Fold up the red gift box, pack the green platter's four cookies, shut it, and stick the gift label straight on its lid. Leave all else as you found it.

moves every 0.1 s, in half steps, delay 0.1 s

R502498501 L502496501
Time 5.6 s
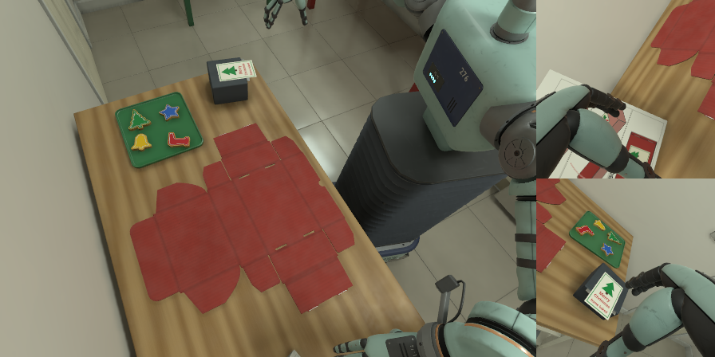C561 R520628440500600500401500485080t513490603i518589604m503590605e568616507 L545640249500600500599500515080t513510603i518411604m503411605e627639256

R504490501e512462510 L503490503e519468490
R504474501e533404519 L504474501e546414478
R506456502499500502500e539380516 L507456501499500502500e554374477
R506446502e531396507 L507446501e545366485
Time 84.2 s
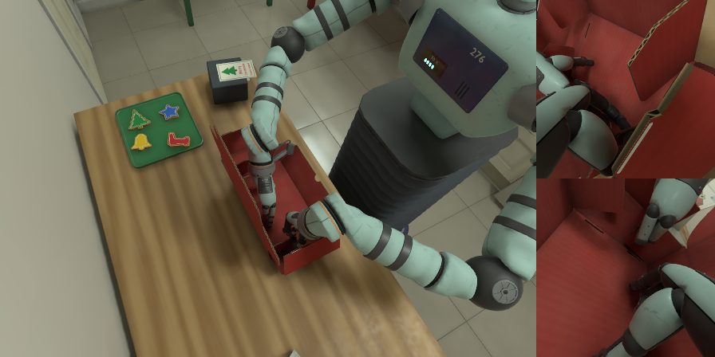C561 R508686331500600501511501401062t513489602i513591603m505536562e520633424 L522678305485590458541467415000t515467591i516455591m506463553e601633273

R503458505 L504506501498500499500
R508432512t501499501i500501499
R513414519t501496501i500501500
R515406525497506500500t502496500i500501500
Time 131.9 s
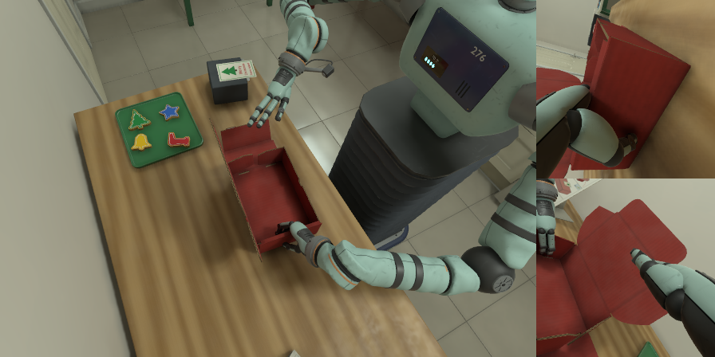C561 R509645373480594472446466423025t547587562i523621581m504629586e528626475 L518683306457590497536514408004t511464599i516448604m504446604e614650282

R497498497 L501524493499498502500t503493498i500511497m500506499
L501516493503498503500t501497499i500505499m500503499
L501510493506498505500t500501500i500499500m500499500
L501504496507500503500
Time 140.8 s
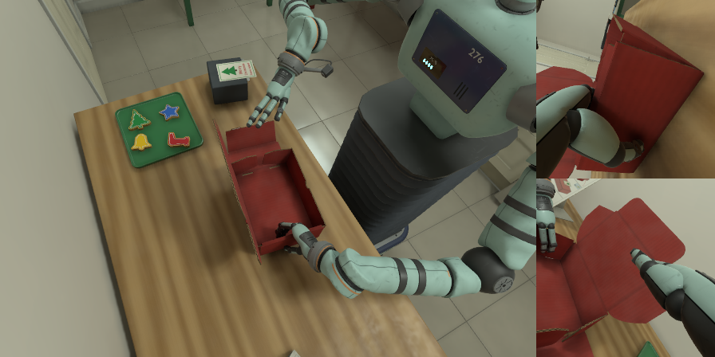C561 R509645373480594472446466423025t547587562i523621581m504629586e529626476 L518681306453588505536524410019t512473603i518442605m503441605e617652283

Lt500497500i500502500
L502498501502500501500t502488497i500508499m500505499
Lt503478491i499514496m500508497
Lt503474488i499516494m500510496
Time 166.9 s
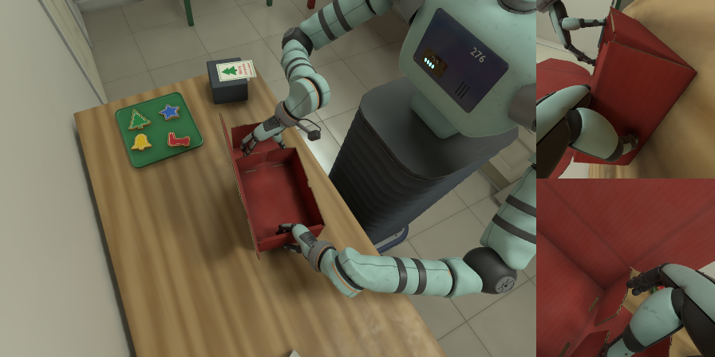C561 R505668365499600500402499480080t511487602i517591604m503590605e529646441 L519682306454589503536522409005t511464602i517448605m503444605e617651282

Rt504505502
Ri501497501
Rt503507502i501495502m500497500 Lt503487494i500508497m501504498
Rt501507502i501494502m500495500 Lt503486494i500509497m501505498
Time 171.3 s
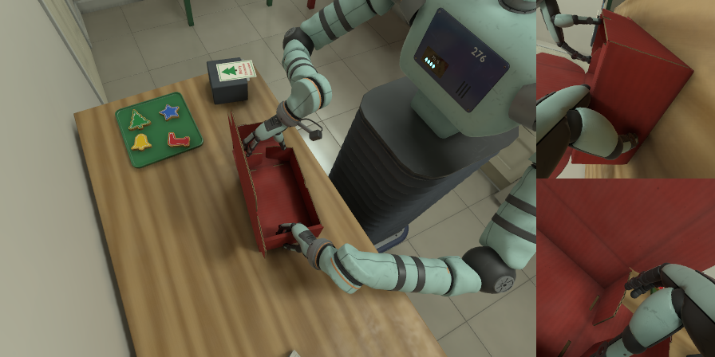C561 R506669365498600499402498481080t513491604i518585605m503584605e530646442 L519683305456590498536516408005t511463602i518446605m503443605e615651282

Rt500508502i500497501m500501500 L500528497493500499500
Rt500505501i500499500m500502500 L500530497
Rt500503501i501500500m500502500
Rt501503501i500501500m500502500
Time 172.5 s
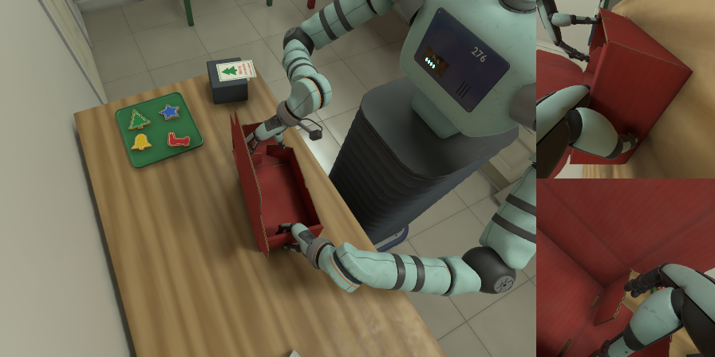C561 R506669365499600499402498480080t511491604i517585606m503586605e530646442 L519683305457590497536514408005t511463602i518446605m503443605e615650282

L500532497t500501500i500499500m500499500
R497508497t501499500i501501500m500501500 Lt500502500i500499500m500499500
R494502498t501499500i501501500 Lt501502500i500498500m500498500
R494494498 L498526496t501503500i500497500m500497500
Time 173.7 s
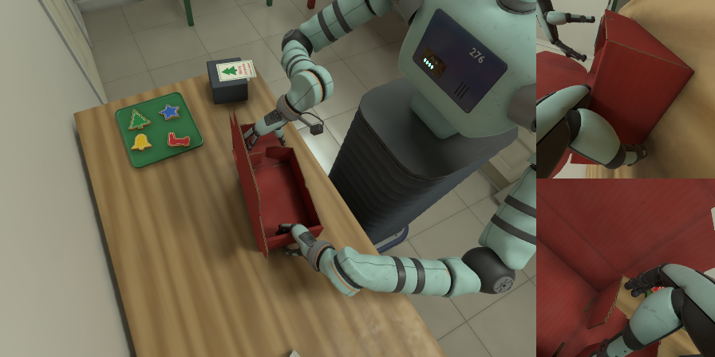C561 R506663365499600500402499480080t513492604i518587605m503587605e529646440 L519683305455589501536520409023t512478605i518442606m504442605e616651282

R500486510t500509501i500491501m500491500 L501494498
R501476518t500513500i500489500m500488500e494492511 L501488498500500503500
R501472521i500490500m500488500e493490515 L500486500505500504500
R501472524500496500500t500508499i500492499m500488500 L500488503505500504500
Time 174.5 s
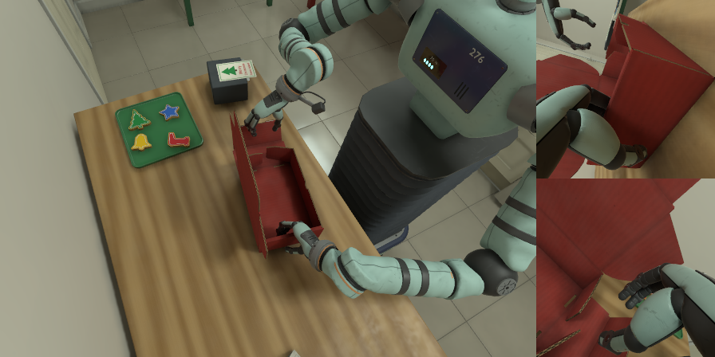C561 R505656372496600498404496472037t513514605i518565606m503563606e528643447 L518677306453588505536525410023t512479605i518442606m504443605e617651282

R499498514498478506500t500503500i500495500 L499420514499500494500
R500502513498478506500t500499500m500499500 L497426536500498484500
R498502512498478506500t500505499i500494499m500498499 L492452573499492466500
R497502513497478507500t500502500i500499500m500499500 L488486598498490455500e415464513
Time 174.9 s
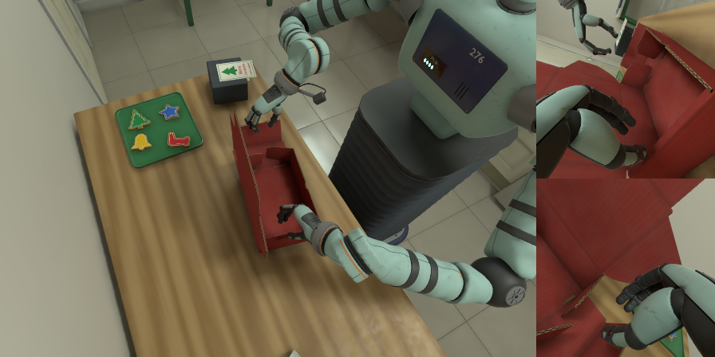C561 R504656375492600496411491456029t513518605i518559606m503560606e528640456 L518662311461592504539521410023t512479605i518442606m504443605e613644276

R497502516497478507500t500504499i500497499m500497499 L487520595497492456500e420480533
R499502514498478506500t500500501i500502500m500499500 L492546576496494466500e443498539
R501500511498478506500 L497568542499496482500
R501500511498478506500t500499500m500501500 L503578513
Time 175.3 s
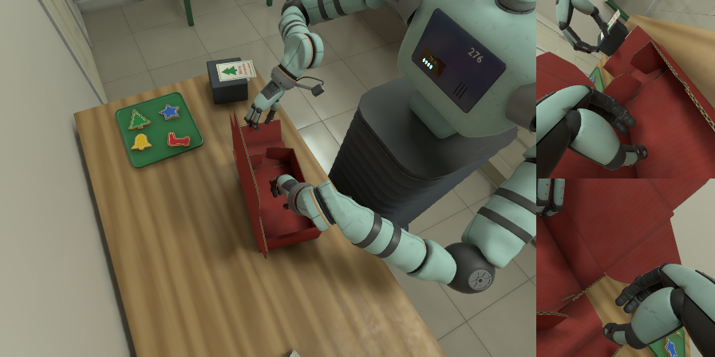C561 R503657378488599493420486442024t513521604i518557605m503558605e530638465 L516669330489599501548506413023t512479605i518442606m504443605e597639281

R500500510498478506500 L504572501
R500502510497478507500 L504556498
R498502512497478507500 L503538500
R500502513498478506500 L503524500
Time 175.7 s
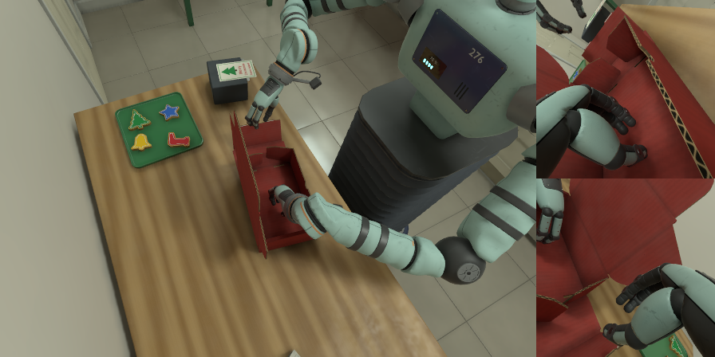C561 R503657380485598488432481429026t513520604i518558605m503559605e533635473 L516684330490599501549506413023t512479605i518442606m504443605e598645286

R500502513498478506500 L503512500
R497502510498478506500 Lt501500500
R494502511498478506500
R494502511498478506500 L498510499t503501501
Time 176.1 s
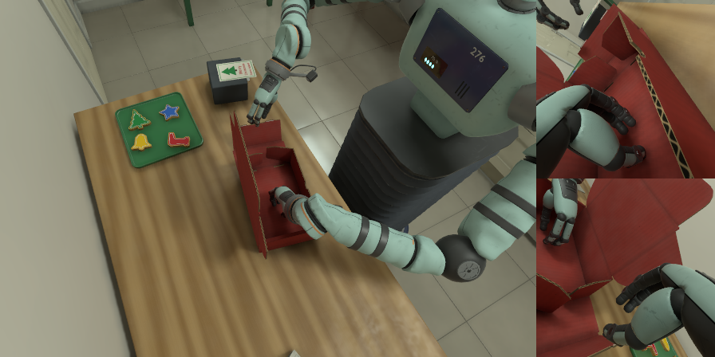C561 R502658383482597484446477419026t513520604i518558605m503559605e535630480 L517685330490599501549505413023t511478604i518442606m504443605e599646287

R497502510498478506500
R498502512498478506500
R498502512498478506500
R498502512498478506500
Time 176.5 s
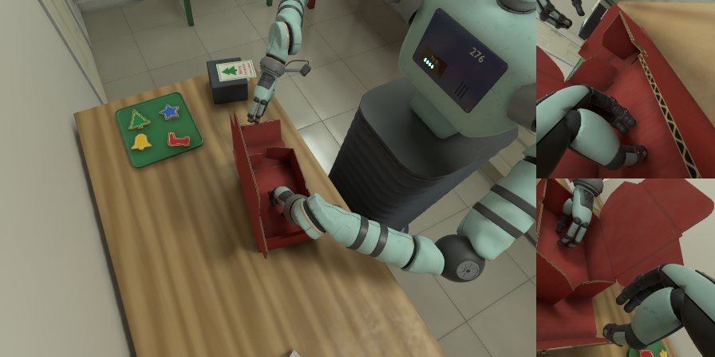C561 R501659385481596479461473412026t513520604i518558605m503559605e536625485 L516684330490600500549505413024t512479604i518442606m504443605e598645287

R498502512498478506500 Lt502501501
R497502510498478506500
R497500510498476506500
R497500510498478506500
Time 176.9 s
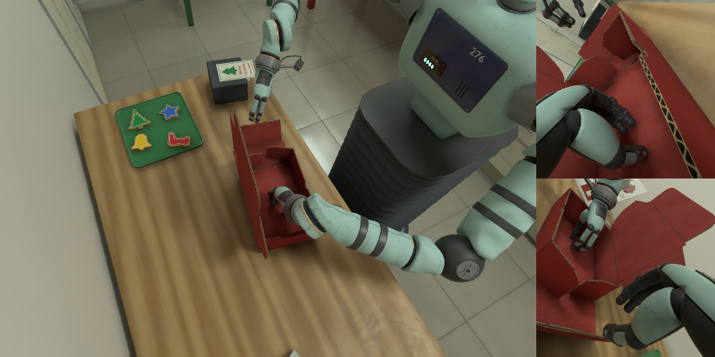C561 R501660388480595474478470407026t513520604i518558605m503559605e536618489 L516684330490600500549505413024t512479604i518442606m504443605e598645287

R498502512498478506500 Lt503501501
R498502512498478506500
R496500512499478507500
R497502510499478507500
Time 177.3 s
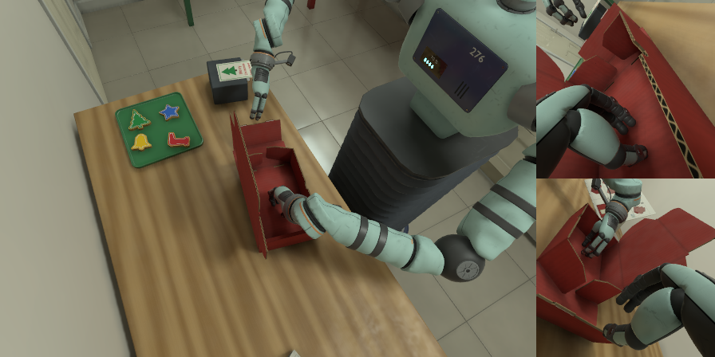C561 R500661390481593469495467406026t513520604i518558605m503559605e535610491 L516684330490600500549505413024t512479605i518442606m504443605e598645287

R497502510498478506500
R497500510498476506500
R498500509497478507500 Lt503501500
R499500507498482506500
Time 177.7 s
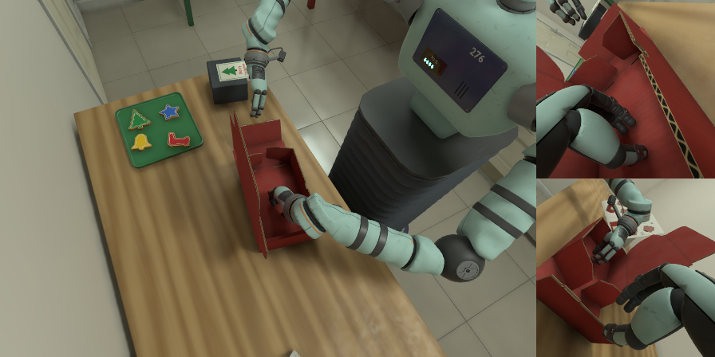C561 R499661393482592464513466407026t513520604i518558605m503559605e536612491 L516684330490600500549505413024t513479605i518442606m504443605e598645287

R501500506499490504500
R501498498499496502500 Lt503500500
hold
hold
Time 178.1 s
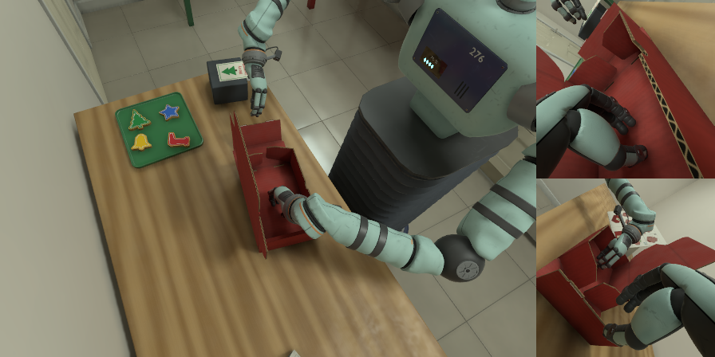C561 R499661393482591462520465408026t513520604i518558605m503559605e537615491 L516684330490600500549505413024t513479604i518442606m504443605e598645287

hold
R521498481510500498500
R544500458521498496500
R557506446527498496500 Lt503500501
R559516443527498496500
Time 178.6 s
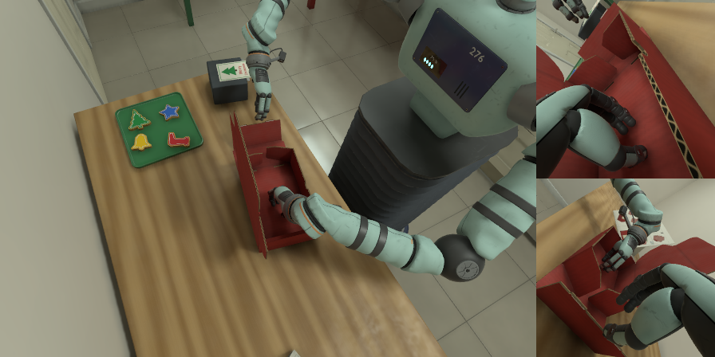C561 R502662391483593466520470407026t513520604i518558605m503559605e533612488 L516685330490600500549505413024t512479604i518442606m504443605e598645287

R547538455523498498500
R527558470515500497500
R510552469503500497500
R500534459491500498500 Lt503501501
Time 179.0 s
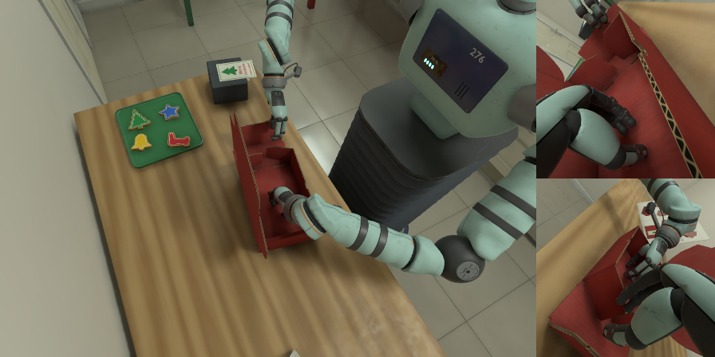C561 R512669381485598483521487403026t513520604i518559605m503559605e526616479 L516684330490600500549505413023t513478604i518442606m504443605e598645287

R498518445480500496500
R503510436474500494500
R515504440475500495500
R527502450481500498500
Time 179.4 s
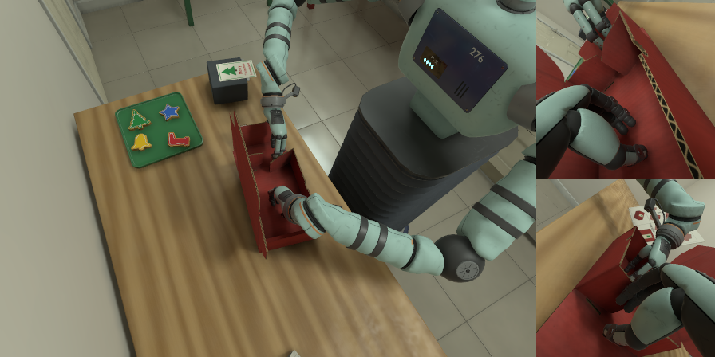C561 R513676368489595472520475405026t513520604i518558605m503559605e526626472 L516684330490600500549505413024t513479605i518442606m504443605e598645287

R532502464
R529496477496502499500
R504482498
R479466516500500500500
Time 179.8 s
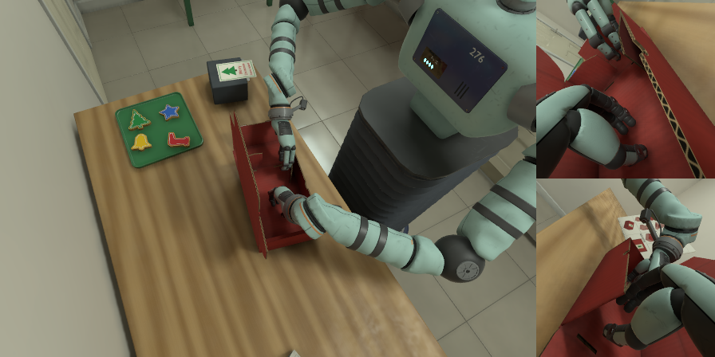C561 R519677360491593464519466408026t513520604i518558605m503559605e528633468 L516684330490600500549505413023t513479605i518442606m504443605e598645287

R469444532
R468432543
R464444563499500504500 Lt503501501
R459462580499502507500
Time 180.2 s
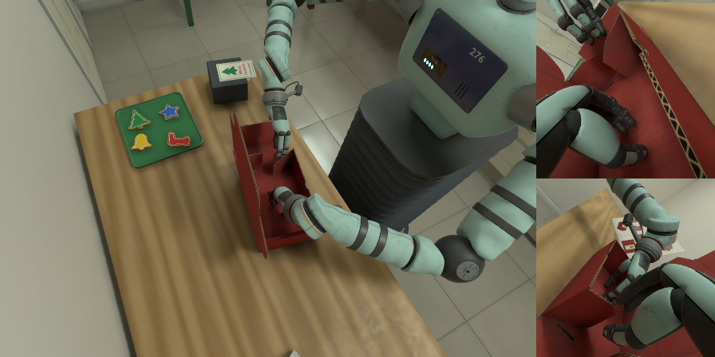C561 R514668365490593464519466408026t513520604i518558605m503559605e525623474 L516684330490600500549505413023t513479605i518442606m504443605e598645287

R454480589499504507500 Lt503502501
R454492589499502507500
R462498575498502506500 Lt503502500
R473498553498502506500
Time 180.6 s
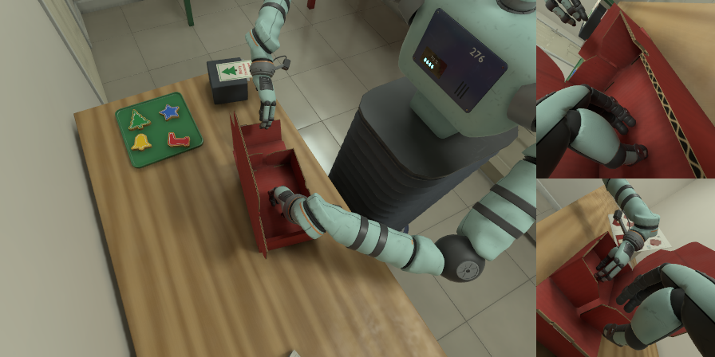C561 R503661385485592463520466408026t513520604i518558605m503559605e532613487 L516684330490599500549505413024t513479605i518442606m504443605e598645287

R487498526 Lt503501500
hold
R501498498
hold
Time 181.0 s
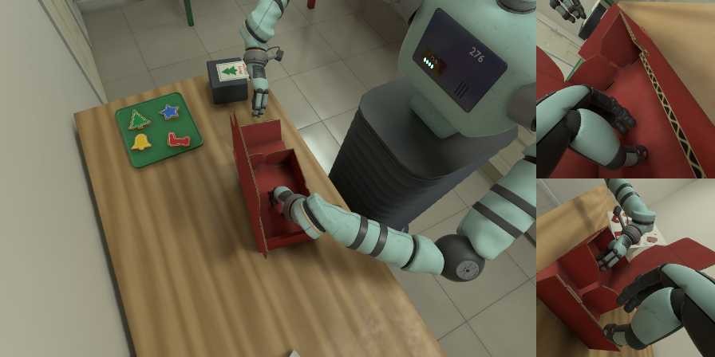C561 R500661392482591462520466408026t513520604i518558605m503559605e536613491 L516684330490600500549505413024t513479604i518442606m504443605e598645287

R501500498t500502500i500498500m500498500
R502512494t500504500i500495500m500496500
R503522490
R506530487t500504500i500495500m500496500
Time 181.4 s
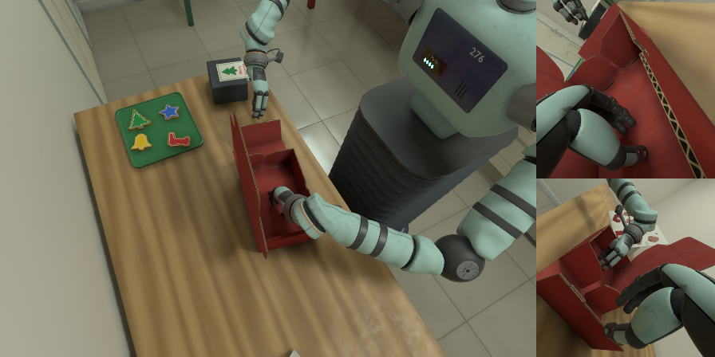C561 R500663392482591462520466408021t513522604i518556605m503556605e536614490 L516684330490600500549505413024t513479604i518442606m504443605e598645287

R504536485t500503500i500495500m500496500
R503532487t500503500i500495500m500496500
R503526490t500503500i500495500m500496500
R503518493t500503500i500495500m500496500
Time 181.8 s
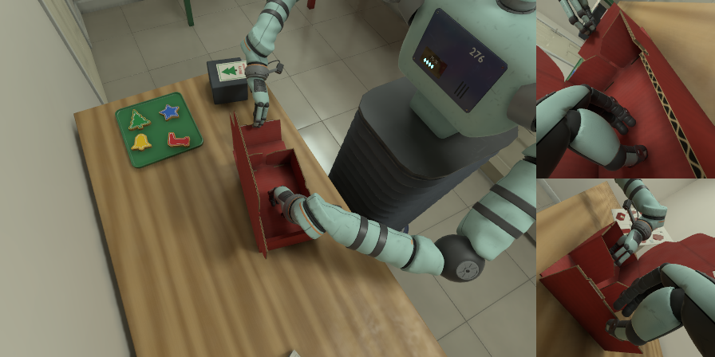C561 R500670389482591462520466408012t513526604i518550605m503552605e536620488 L516684330490600500549505413024t513479604i518442606m504443605e598645287

R504510495t499503500i500495500m500496500
R503504497t499503500i500494500m500496500
Rt500504500m500496500
Rt500504500m500495500 Lt503500501
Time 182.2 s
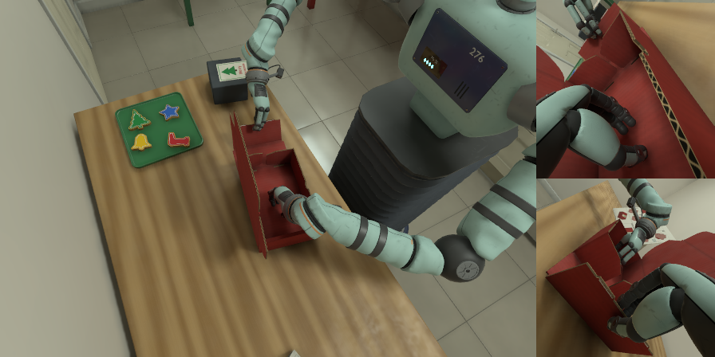C561 R501673388482591462520466408004t513529604i518545606m503547605e536622487 L516684330490600500549505413024t513479604i518442606m504443605e598645287

Rt500501500m500495500
Rt500504498i499494498m500500499
R501496496504500501500t501510496i499491496m500499498
R507484482527498504500t502515494i499489495m500498497
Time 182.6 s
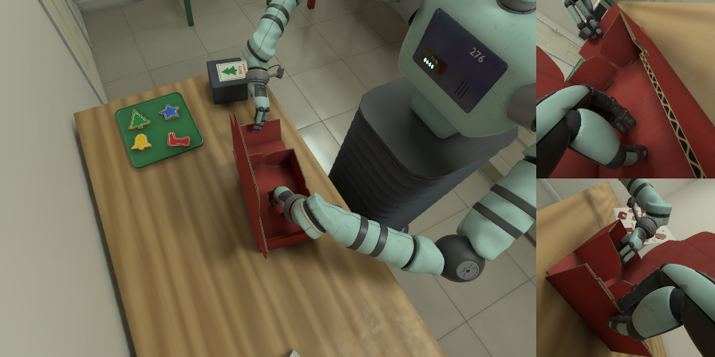C561 R501673388482591463520466408000t512530604i518542606m503544605e536622487 L516684330490600500549505413024t513479605i518442606m504443605e598645287

R510470469549498509500i499490496m500498499
R508462465550500512500
R507458462541502510500 Lt503500501
R509458464531502507500
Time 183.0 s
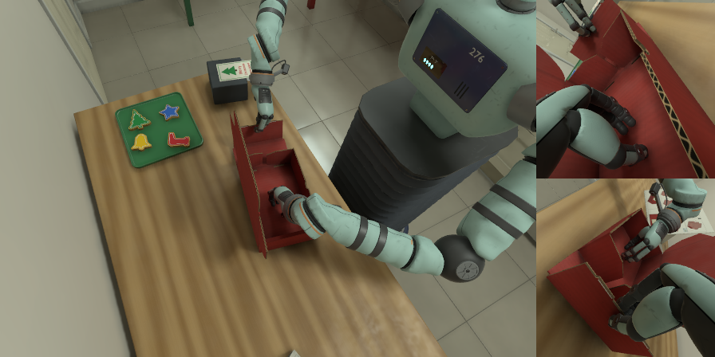C561 R502668384476596488522494403000t513532604i518542606m503544604e524611479 L516684330490600500549505413024t513479605i518442606m504443605e598645287

R509460464522502505500
R510464456523500503500
R513468449530500504500
R515474440535500508500 Lt503501500
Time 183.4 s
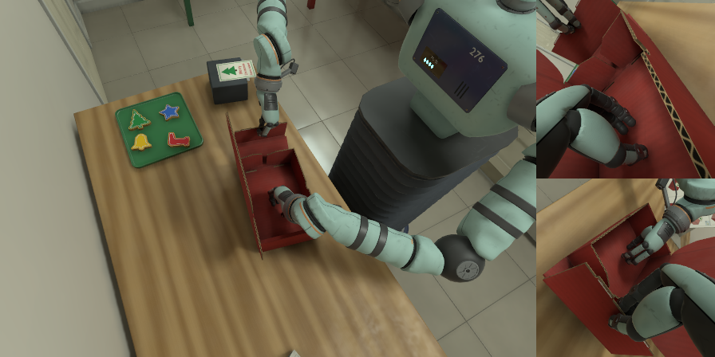C561 R504660375472595511521518404000t513531604i518542605m503544604e516606466 L516684330490600500549505413024t513479605i518442606m504443605e598645287

R518478430538500507500
R519486423539500509500
R518494424536500509500m501497499
R518500437528500507500
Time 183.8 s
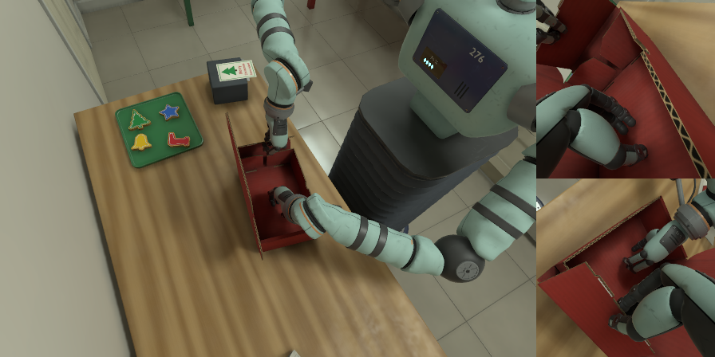C561 R508656360466586538519546413000t513531604i518542605m503544604e508600439 L516684330490600500549505413023t513479605i518442606m504443605e598645287

R512504453519500505500
R507502475509498502500
Lt503503501
hold
